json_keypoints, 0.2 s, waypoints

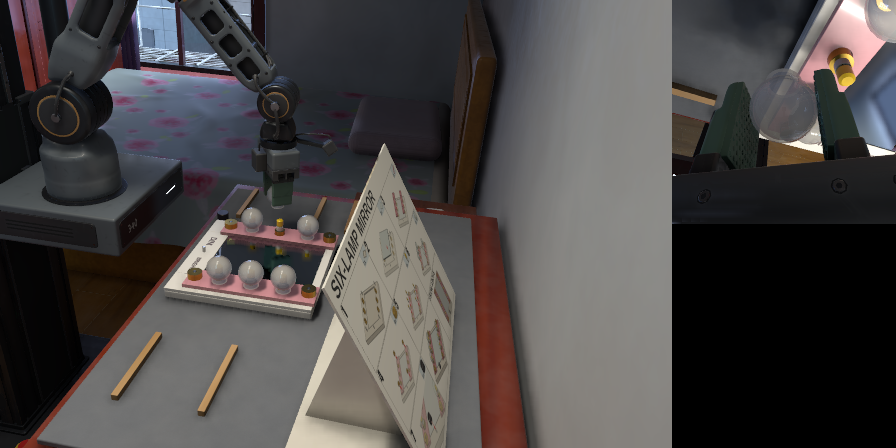R 442 45 101, -1 1 -100, 56 -83 -1, 40. Base. Camera 716 -966 599, -13 87 -47, 98 18 6
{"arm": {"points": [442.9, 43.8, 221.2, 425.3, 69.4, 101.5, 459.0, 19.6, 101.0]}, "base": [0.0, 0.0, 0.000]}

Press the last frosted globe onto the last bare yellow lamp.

{"arm": {"points": [459.4, 3.4, 224.4, 445.2, 25.0, 104.4, 471.2, -19.3, 104.4]}, "base": [-0.1, 0.0, 0.000]}
